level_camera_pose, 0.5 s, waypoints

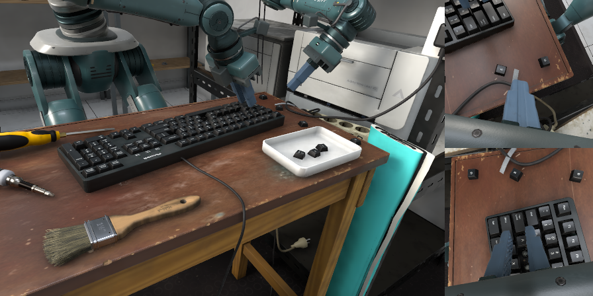R 71 244 674, 40 85 34, 65 0 -76, 19. L 194 234 767, -56 83 -1, -1 0 100, 0. Base. Camera 289, 3 49 87, 100 -7 0
R518561419540585534565500424019 L548558442444583499499500600000 B500500500

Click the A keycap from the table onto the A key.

R518562419540585534565500424000
